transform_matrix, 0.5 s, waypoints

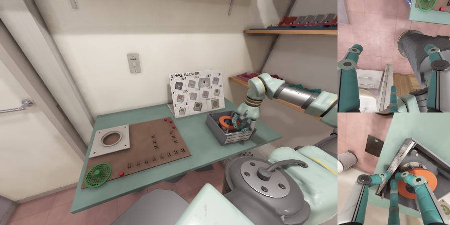R 155 -632 111, -3 -2 -100, 88 -48 -2, 9, tips 0 -17 146, 9 6 145, -8 6 145. L 319 264 347, 0 0 -100, 22 -98 0, 142, tips 0 82 147, 71 -41 147, -71 -41 147. Base. Head -42 36. Camera 88 -60 527, 60 -54 -59, -67 -74 0
right matrix: 0.480 0.877 -0.029 0.155 0.877 -0.481 -0.019 -0.632 -0.031 -0.016 -0.999 0.111; gripper: 0.009; thumb: 0.000 -0.017 0.146; index: 0.009 0.006 0.145; middle: -0.008 0.006 0.145
left matrix: 0.976 0.216 -0.003 0.319 0.216 -0.976 0.004 0.264 -0.003 -0.004 -1.000 0.347; gripper: 0.142; thumb: 0.000 0.082 0.147; index: 0.071 -0.041 0.147; middle: -0.071 -0.041 0.147
base: 0.000 0.000 0.000
head: -0.731 0.628

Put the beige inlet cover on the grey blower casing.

right matrix: 0.189 0.982 -0.025 0.234 0.982 -0.190 -0.016 -0.545 -0.021 -0.021 -1.000 0.143; gripper: 0.101; thumb: 0.000 -0.061 0.147; index: 0.051 0.029 0.146; middle: -0.051 0.030 0.146
left matrix: 0.976 0.216 -0.003 0.319 0.216 -0.976 0.002 0.265 -0.003 -0.002 -1.000 0.347
